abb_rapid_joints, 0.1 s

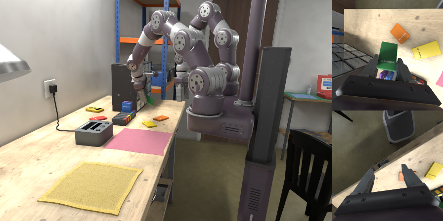R joints 14 6 21 127 -1 30 -5, 302 -252 280, -9 1 -100, 13 99 0, 76. L joints -25 36 14 85 50 39 3, 479 -121 296, 3 -54 -84, -27 80 -53, 51. Torso joints 775. Base. Camera -132 966 562, 39 -88 -27, -91 -41 4
T_ROB_R: MoveAbsJ [14.0,6.5,21.3,127.1,-1.4,30.5,-5.4], vmax, fine, tool0;
T_ROB_R: g_MoveTo 75.9;
T_ROB_L: MoveAbsJ [-24.5,36.4,13.9,85.2,49.7,39.3,2.6], vmax, fine, tool0;
T_ROB_L: g_MoveTo 50.8;
Set_torso [774.6];
Set_base [0.0,0.0,0.0];

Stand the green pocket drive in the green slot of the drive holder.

T_ROB_R: MoveAbsJ [14.0,6.4,21.3,127.1,-1.5,30.5,-5.4], vmax, fine, tool0;
T_ROB_L: MoveAbsJ [-22.0,34.0,15.4,84.9,48.6,40.4,-13.6], vmax, fine, tool0;
T_ROB_L: g_MoveTo 41.0;
